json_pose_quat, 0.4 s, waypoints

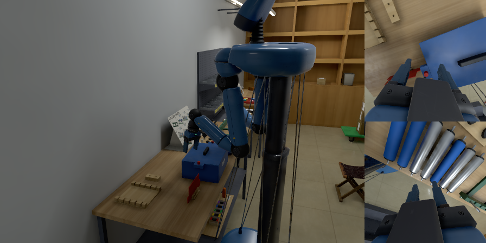R 343 -357 993, 1 -1 -100, 85 -52 1, 36. L 318 225 1056, 17 0 -99, -19 -98 -4, 70. Base. Camera -607 1412 1700, 61 -74 -30, -77 -63 -2
{"right": {"position": [0.343, -0.357, 0.993], "rotation": [0.006, 0.873, 0.487, 0.003], "gripper": 0.036}, "left": {"position": [0.318, 0.225, 1.056], "rotation": [0.010, -0.992, 0.098, -0.083], "gripper": 0.070}, "base": [0.000, 0.000, 0.000]}

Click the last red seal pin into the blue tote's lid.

{"left": {"position": [0.327, 0.225, 1.059], "rotation": [0.013, -0.991, 0.098, -0.095]}}
